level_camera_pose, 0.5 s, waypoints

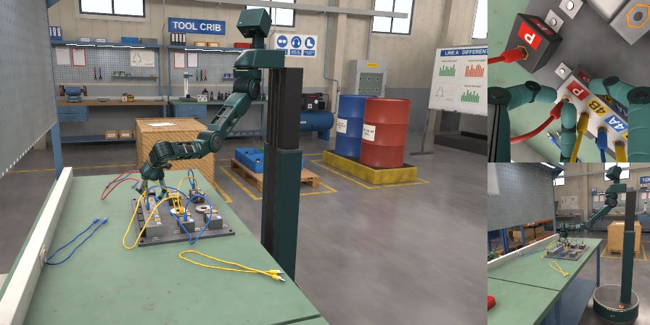R -381 500 1424, -26 96 12, 43 23 -87, 27, tips 0 -25 139, 33 19 150, -2 1 129. Base. Camera 1414, 1 24 97, 100 -2 0
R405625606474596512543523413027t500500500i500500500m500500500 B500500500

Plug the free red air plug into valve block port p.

R403622605498600501542501409002t500512493i479488480m505496499
